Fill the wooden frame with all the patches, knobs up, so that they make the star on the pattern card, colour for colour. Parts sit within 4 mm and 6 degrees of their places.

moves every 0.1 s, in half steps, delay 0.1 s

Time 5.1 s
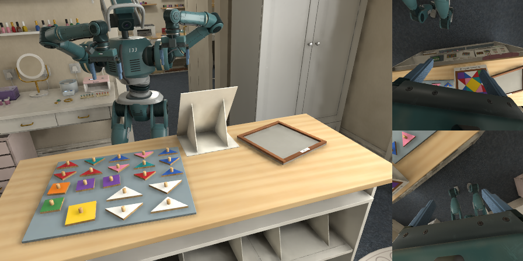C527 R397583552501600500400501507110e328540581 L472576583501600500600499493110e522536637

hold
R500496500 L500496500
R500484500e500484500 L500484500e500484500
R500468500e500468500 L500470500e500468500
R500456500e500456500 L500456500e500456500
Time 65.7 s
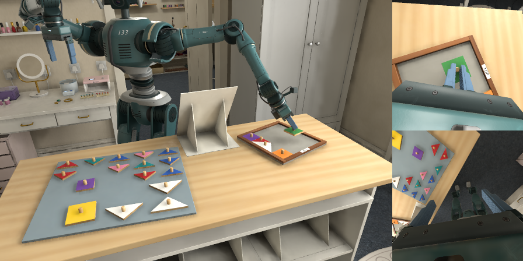C527 R371554512501600500414501550110e322511568 L603635517558582501503499400011e540539562

L476510611e491480579
L476508607
L479506587
L483506563
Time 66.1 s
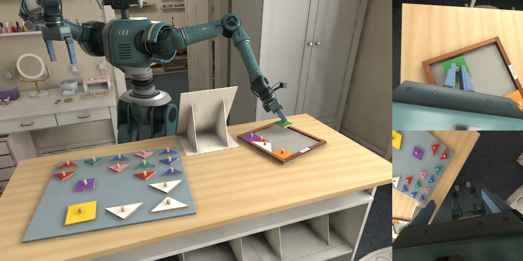C527 R371554512501600500414501550110e322512568 L598637543558581501503499400011e538534579

L490504534
hold
L500502500
hold
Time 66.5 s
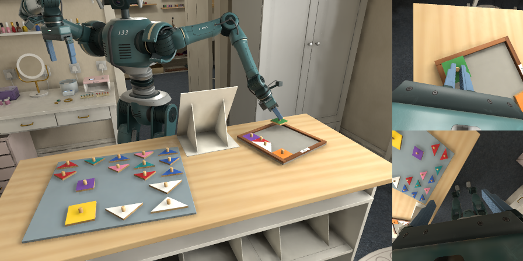C527 R371554512501600500414501550110e322511568 L597638549558582501503499400011e536534586

L500502500
L500516500
L500534500501498502500
L501536497
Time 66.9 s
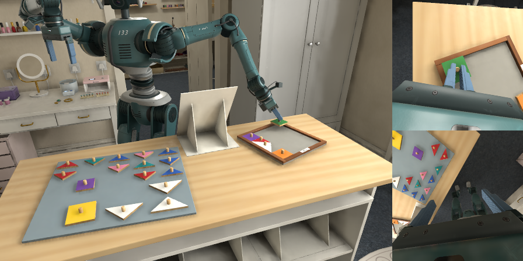C527 R371554512501600500414501550110e322511568 L597640549558582501503499400011e537535586

L502528499
L500516504
L500508509
L501506506
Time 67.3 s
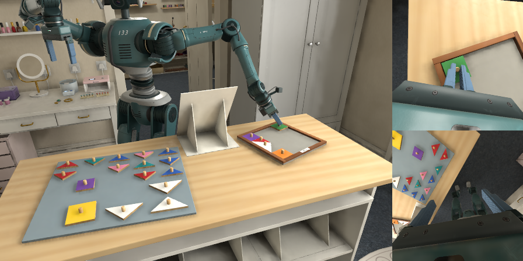C527 R371554512501600500414501550110e322511568 L597645549557582502504500400011e538540584

L501504502500500500513
hold
hold
L500500500
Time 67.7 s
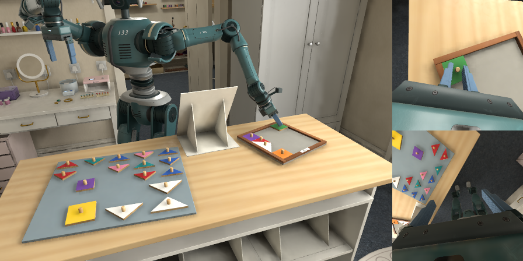C527 R371554512501600500414501550110e322512568 L597646550557582502504500400024e538541585

hold
hold
L500480500
L500460496
L502464472499494498500
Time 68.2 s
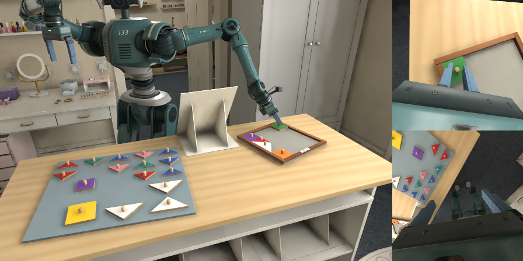C527 R371554512501600500414501550110e322512568 L597643550557582502504500400024e537539585

L504480442499486498500
L506490410500480500500
L506488394501476502500
L502488385499476507500
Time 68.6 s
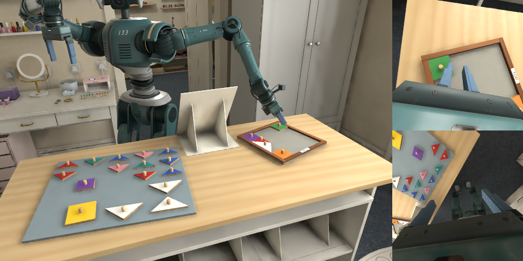C527 R371554512501600500414501550110e322511568 L598639540557582507512499401024e539537577

L498488386497480511500
L492490387497482515500
L487492386497484515500
L478494386495488516500
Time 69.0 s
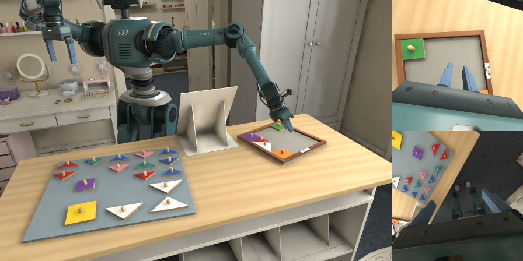C527 R371554512501600500414501550110e322511568 L597636513547587514529500404024e540543559

L467496387493492517500
Re500498500 L453500394493494517500e482528429
L439502399495496516500e477526433
L427502409496498513500
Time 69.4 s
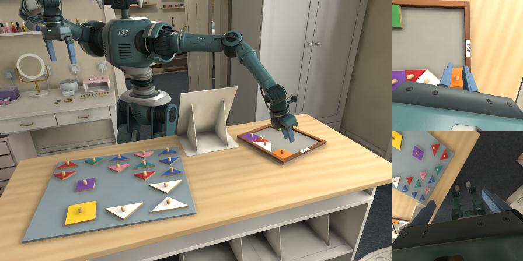C527 R371554512501600500414501550110e322511568 L590636492536592513534500406024e537549542

L414504420496500509500
L405506432497500508500
L399506444497500508500
L394506451496500506500
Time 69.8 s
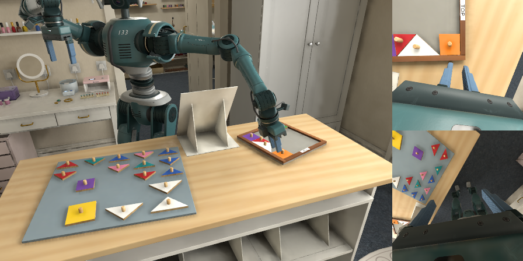C527 R371554512501600500414501550110e322511568 L570636474528595511535501406024e533550532

L391506459497502504500
L386506466499502503500
L385506473500502504500
L385506478500502504500
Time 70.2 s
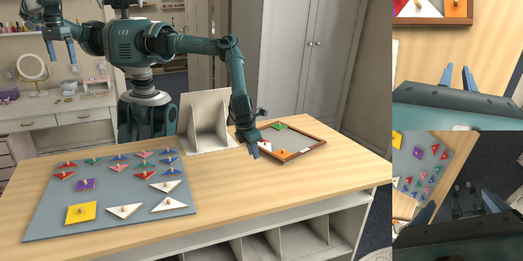C527 R371554512501600500414501550110e322511568 L547637466526596510534500406024e531550528

L384506479499504503500
L382506484499504503500
L385506489
L384506492501502502500
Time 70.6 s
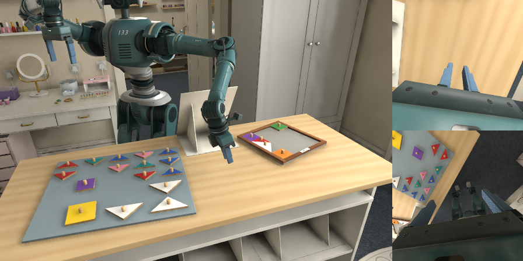C527 R371554512501600500414501550110e322511568 L523638462525597508531500405024e528551522

L383506495501504502500
L381506496e464500456
L384506501e460496453
L384504501501502502500
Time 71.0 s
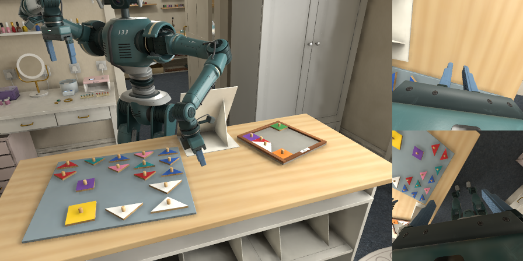C527 R371554512500600500414501550110e322511568 L499639461524597508530501405024e521552514

L386504502501504502500
L408504504
L432504503500502500500
L465502502
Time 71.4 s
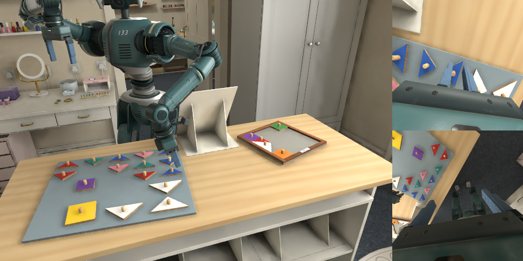C527 R371554512501600500414501550110e322511568 L478640461524597508528501404024e512552505

hold
hold
hold
L500500500
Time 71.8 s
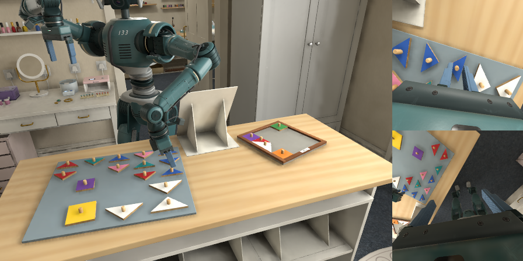C527 R371554512501600500414501550110e322511568 L475640461525597508528501404024e509552503

L500502500
L499514498
L497526499
L497528499
L499522498498502501476
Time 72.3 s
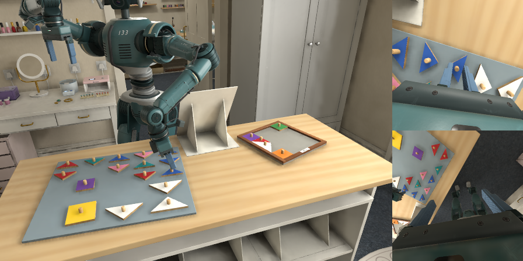C527 R371554512501600500414501550110e322511568 L474643461525597508528501404024e508553502

L500510500
hold
hold
L500492500
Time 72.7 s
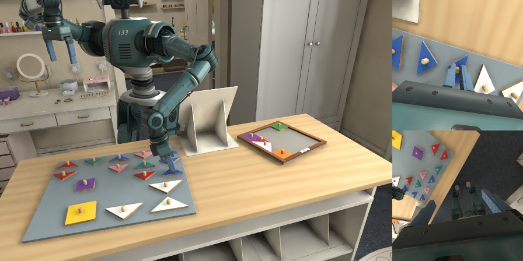C527 R371554512501600500414501550110e322511568 L474646461524597507527500404011e507554502

L500470500
L499450498
L500460500
hold
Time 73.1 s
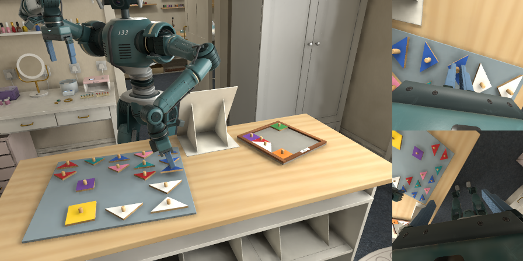C527 R371554512501600500414501550110e322511568 L474640461524597507527500404010e509553503

L500500500
hold
hold
hold
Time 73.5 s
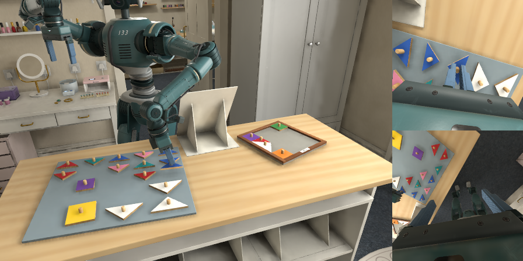C527 R371554512501600500414501550110e322511568 L474638461524597507527500404011e510552504

L528498493500510500500
L557496484500522500500
L586494479500532500500
L598492477500538500500
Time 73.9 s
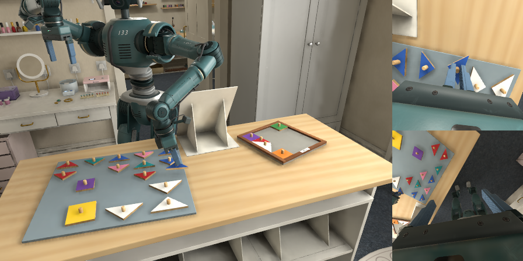C527 R371554512501600500414501550110e322511568 L482638459525597505517500401011e513552506

L604492476499540498500
L604494479499540498500
L602494479499540498500
L606492479500540500500
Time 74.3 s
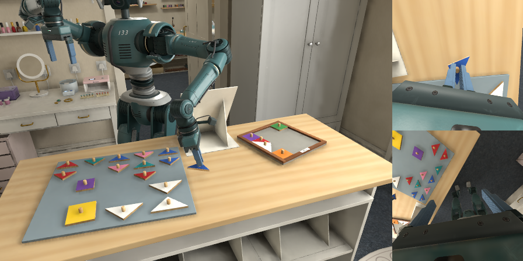C527 R371554512501600500414501550110e322511568 L503636455525597497488500401011e521551514

L604492483500540500500
L605494487499542498500
L602494488499542498500
L601492491499540498500
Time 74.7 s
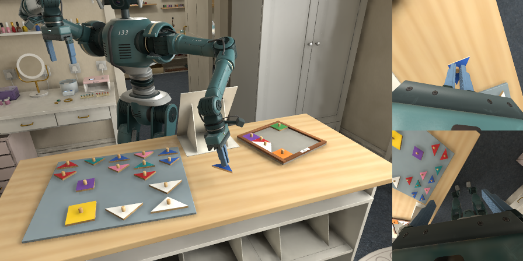C527 R371554512501600500414501550110e322511568 L525635451523597490460500408011e528551522

L601492496500540500500
L601494500500542500500
L598494506499542498500
L597494514499540498500
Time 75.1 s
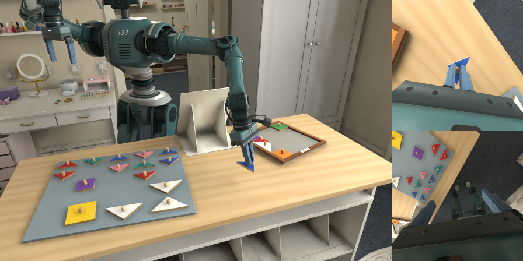C527 R371554512501600500414501550110e322511568 L546634450519597483435499424011e531550528

Re498500501 L595496523499540498500e512506523
L589498533500542500500e512510523
L578500548500542500500e516508532
L569502561501542497500e519506546
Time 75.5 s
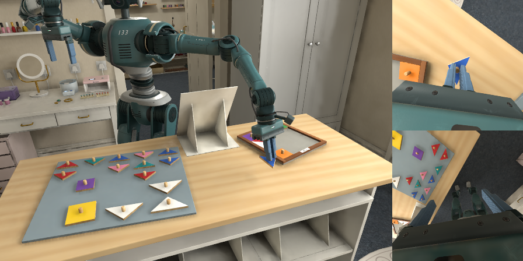C527 R371554512501600500414501550110e322511568 L565633456513597478416499446011e533551532

L557504576499542498500
L542508586500540500500
L530510595501540502500
L522510596503540501500
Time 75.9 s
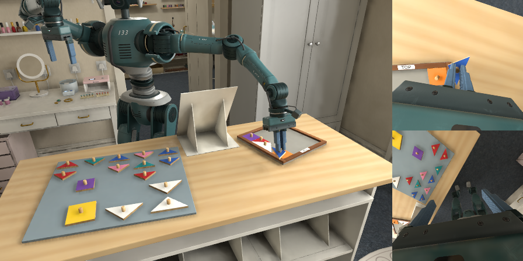C527 R371554512501600500414501550110e322511568 L575634470507596475405499469011e538552545

L516512602503542501500e512516586
L511514600501540502500
L505512580501532502500
L503508559500524500500
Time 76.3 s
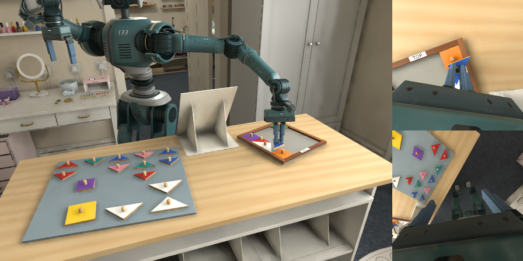C527 R371554512501600500414501550110e322511568 L579637493498596474400498500011e540555562

L500504531502514499500
hold
hold
hold
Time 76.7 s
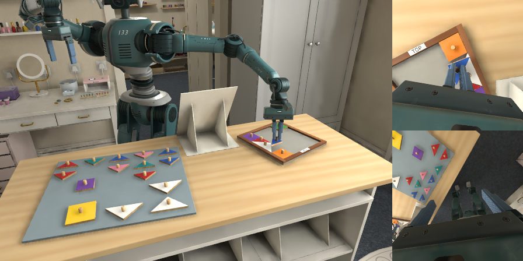C527 R371554512501600500414501550110e322511568 L579638498496597474400498509011e540555568

L503518501500492500500
L503534501500484500500
L502536499
L501528497
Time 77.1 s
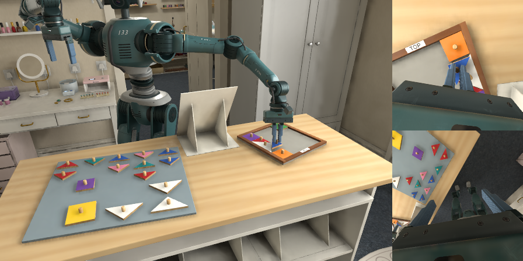C527 R371554512501600500414501550110e322511568 L579643498498597475400498502011e540556567

L497518495
L495510491
L496504493
L498504496500498500513
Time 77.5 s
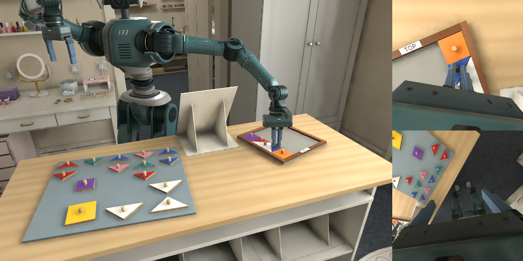C527 R371554512501600500414501550110e322511568 L579646497498597474400498502011e540558565

hold
hold
hold
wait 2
L500478500
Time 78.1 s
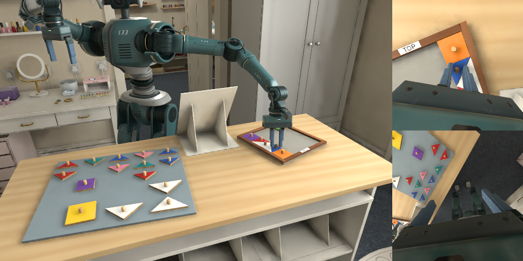C527 R371554512501600500414501550110e322511568 L578646497498597474400498501024e540559565

L498458496500502500500
L483456480501506502500
L465464457501512502500e500482487
L446464433500518500500e501488475
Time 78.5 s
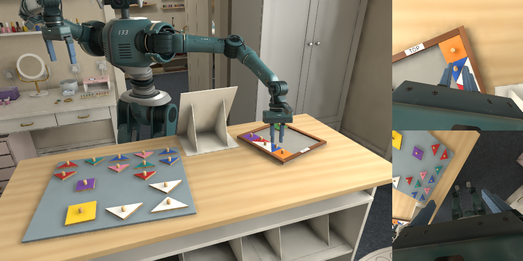C527 R371554512501600500414501550110e322511568 L577640495498597475400498503024e540555565

L435460421500520500500
L427462418498522501500
L426466417496522502500
L423472416494524501500
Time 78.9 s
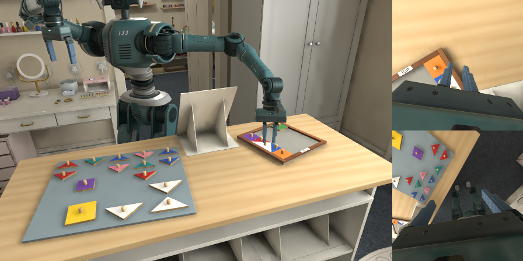C527 R371554512501600500414501550110e322512568 L565632480494597475401498517024e540551558

L418478414494524501500e491502451
L415488418492522502500e490508449
L413496418489522505500e487506444
L413504423489520505500e483504446
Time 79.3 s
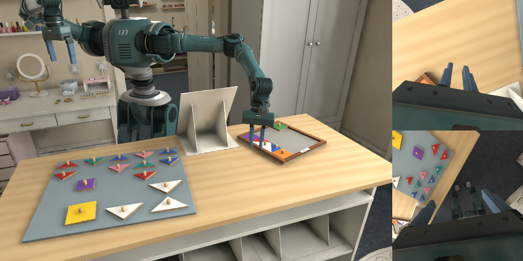C527 R371554512501600500414501550110e322511568 L548627463489595472406499533024e539551548

L409510423489518505500
L407514428489516505500
L407520433489514505500
L405520436491512505500
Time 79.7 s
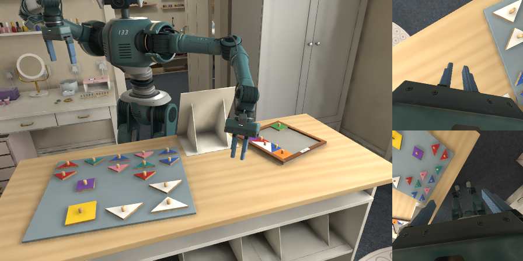C527 R371554512501600500414501550110e322511568 L529629447481592467411498546024e534551535

L403520437491510505500
L401518443493508504500
L400518445495508503500
L398516449496506502500
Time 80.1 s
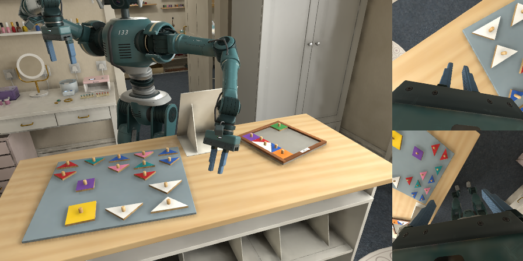C527 R371554512501600500414501550110e322511568 L509633434476590463415498552024e527551522

L397514452496504502500
L393512453
L394512455498502501500
L393508458498502501500
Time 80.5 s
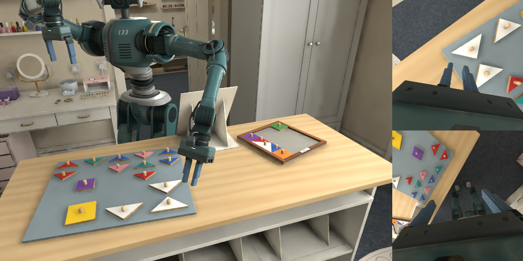C527 R371554512500600500414501550110e322511568 L488636424473589463417498555024e516552509

L391508462
L391508463
L391508466
L389508467
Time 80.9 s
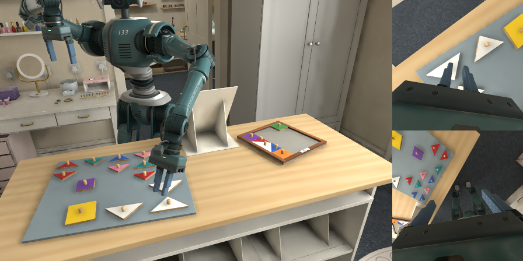C527 R371554512500600500414501550110e322511568 L465638416473589462417498556024e502554499

L391508471
L410506478
L435504484
L469502491
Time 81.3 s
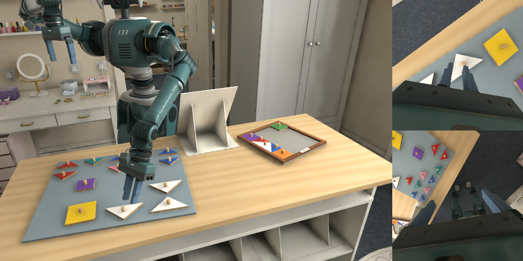C527 R371554512501600500414501550110e322511568 L443640410473589463417498556024e485557491

hold
L500500500
L500500500498500501500
hold
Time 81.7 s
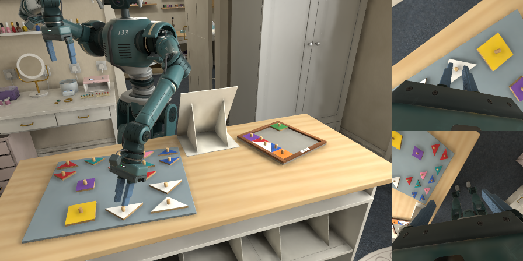C527 R371554512501600500414501550110e322511568 L439640409473589462417498556024e482558491

hold
L500512500
L502524499
L501530502
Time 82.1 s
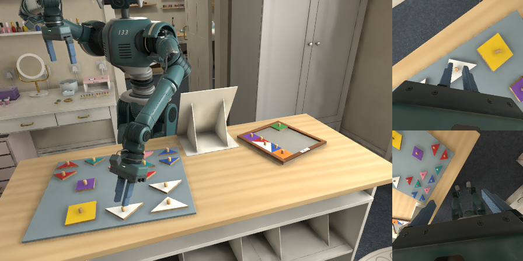C527 R371554512501600500414501550110e322511568 L439640408473588462417499556024e482558491

L502522499499500498476
L500510500
hold
hold
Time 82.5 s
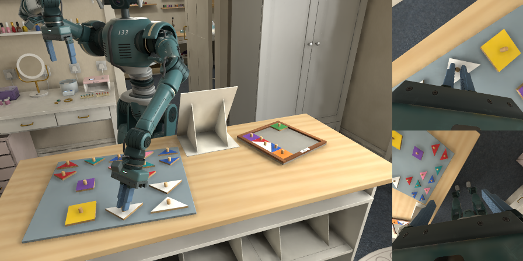C527 R371554512501600500414501550110e322511568 L439645408473588462417499556014e480561491

L500494500
L500470500e507472496
L500450500
L500458500
